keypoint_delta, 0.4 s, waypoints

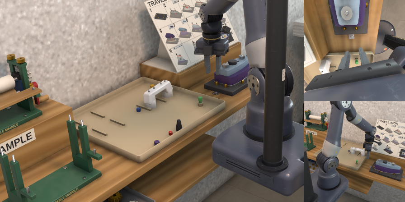R 173 739 1748, 1 100 0, 88 -1 -47, 30. Base. Camera 850, -3 44 90, 100 8 0

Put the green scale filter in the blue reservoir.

R443532425499500498499501498 B500500500
